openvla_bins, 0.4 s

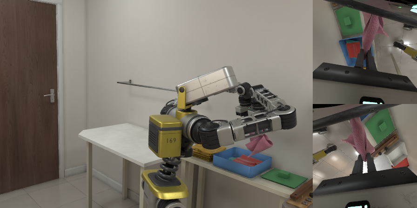R 542 135 1425, 20 95 24, 92 -27 27, 12. L 507 117 1520, 22 95 24, -92 28 -27, 8. Base. Camera 649, 4 -99 -16

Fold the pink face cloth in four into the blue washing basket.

128 128 127 128 128 128 21 128 128 128 128 129 129 15 72 135 78
